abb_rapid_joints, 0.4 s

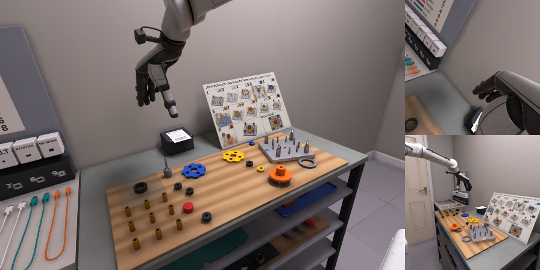R joints -9 20 79 -16 46 -6, 773 122 1075, 7 0 -100, 99 9 7, 136, tips 21 -15 175, 30 149 177, 6 149 178, -18 150 173, -40 147 146. Torso joints 449. Base. Camera 187 414 1257, 71 -56 -42, -65 -76 -8
MoveAbsJ [-8.9,20.3,79.3,-16.2,46.2,-6.1], vmax, fine, tool0;
g_MoveTo 136.3;
Set_thumb [21.4,-15.5,175.3];
Set_index [29.9,148.5,176.9];
Set_middle [5.7,149.2,177.9];
Set_ring [-17.8,149.8,172.7];
Set_little [-39.9,147.1,145.8];
Set_torso [448.9];
Set_base [0.0,0.0,0.0];

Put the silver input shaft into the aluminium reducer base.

MoveAbsJ [-8.9,20.3,78.6,-16.4,47.0,-6.4], vmax, fine, tool0;
Set_thumb [21.2,-15.4,175.3];
Set_index [29.9,148.4,177.0];
Set_middle [5.6,149.1,178.0];
Set_ring [-17.8,149.7,172.7];
Set_little [-39.9,147.0,145.9];
Set_torso [405.8];
Set_base [-0.1,0.0,0.0];
